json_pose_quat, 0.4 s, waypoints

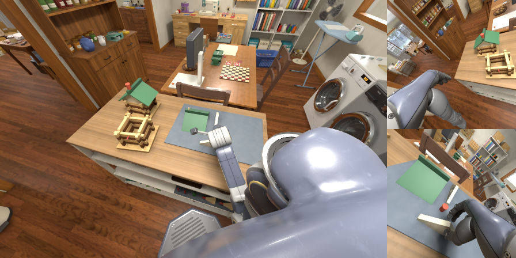R 380 -313 80, 5 -4 -100, 71 -71 6, 26, tips 15 26 125, 23 68 126, 7 68 126, -10 40 66, -22 39 59. L 465 306 427, 0 0 -100, -100 0 0, 96, tips 15 12 123, 21 -106 124, 4 -106 125, -13 -107 122, -28 -104 102. Base. Head -28 51. Camera 100 -35 646, 55 -30 -78, -47 -88 0
{"right": {"position": [0.380, -0.313, 0.080], "rotation": [0.029, 0.924, 0.382, 0.012], "gripper": 0.026, "thumb": [0.015, 0.026, 0.125], "index": [0.023, 0.068, 0.126], "middle": [0.007, 0.068, 0.126], "ring": [-0.010, 0.040, 0.066], "little": [-0.022, 0.039, 0.059]}, "left": {"position": [0.465, 0.306, 0.427], "rotation": [0.002, 0.707, -0.707, 0.000], "gripper": 0.096, "thumb": [0.015, 0.012, 0.123], "index": [0.021, -0.106, 0.124], "middle": [0.004, -0.106, 0.125], "ring": [-0.013, -0.107, 0.122], "little": [-0.028, -0.104, 0.102]}, "base": [0.000, 0.000, 0.000], "head": [-0.493, 0.895]}

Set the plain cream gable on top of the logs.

{"right": {"position": [0.380, -0.314, 0.070], "rotation": [0.033, 0.923, 0.382, 0.015], "thumb": [0.015, 0.026, 0.124], "middle": [0.007, 0.068, 0.125], "little": [-0.022, 0.040, 0.059]}, "head": [-0.491, 0.893]}
